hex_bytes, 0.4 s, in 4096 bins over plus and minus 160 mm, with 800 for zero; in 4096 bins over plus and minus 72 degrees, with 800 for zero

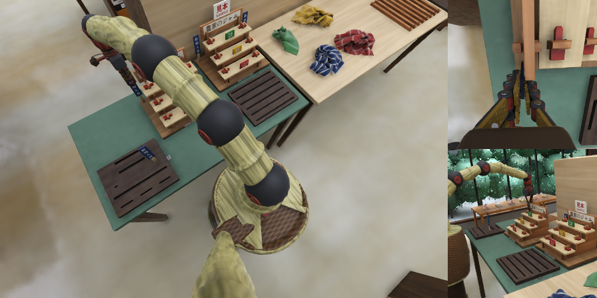R -457 747 644, 0 100 -1, 57 -1 -82, 5. Base. Camera 911, 1 93 36, 100 -1 0

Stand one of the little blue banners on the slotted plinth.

7FA7F78077FA7FE800D02800800800
